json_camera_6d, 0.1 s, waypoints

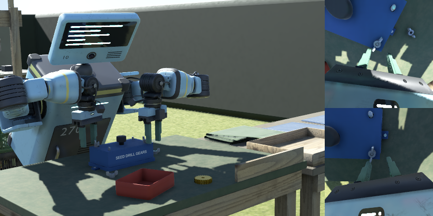R -266 124 1908, 3 99 17, -56 15 -81, 44. L -33 114 1941, 2 99 16, 62 -14 78, 44. Base. Camera 490, -2 -99 -15
{"right": {"position": [-0.266, 0.124, 1.908], "rotation": [0.826, 0.072, -0.559, -0.563, 0.154, -0.812], "gripper": 0.044}, "left": {"position": [-0.033, 0.114, 1.941], "rotation": [-0.788, -0.079, 0.610, 0.615, -0.137, 0.777], "gripper": 0.044}, "base": [0.000, 0.000, 0.000]}

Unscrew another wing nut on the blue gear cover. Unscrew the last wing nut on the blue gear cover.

{"right": {"position": [-0.283, 0.127, 1.887], "rotation": [0.824, 0.079, -0.561, -0.566, 0.150, -0.811], "gripper": 0.044}, "left": {"position": [-0.015, 0.110, 1.961], "rotation": [-0.784, -0.079, 0.616, 0.620, -0.137, 0.772], "gripper": 0.044}, "base": [0.000, 0.000, 0.000]}
